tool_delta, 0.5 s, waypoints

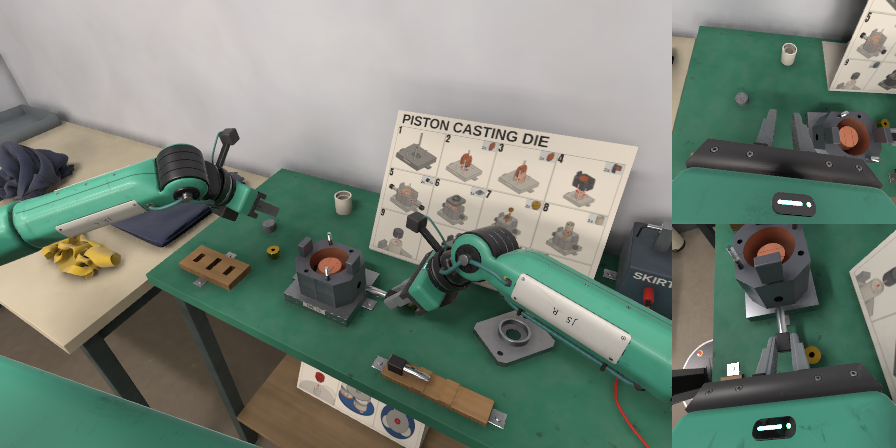R 58 570 512, -56 76 34, 53 1 85, 19. L -178 473 678, 43 73 52, 77 0 -64, 23. Base. Camera 622, -5 61 79, 100 9 0

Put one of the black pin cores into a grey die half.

R507501507500500500481 L500500500500500500501 B500500500
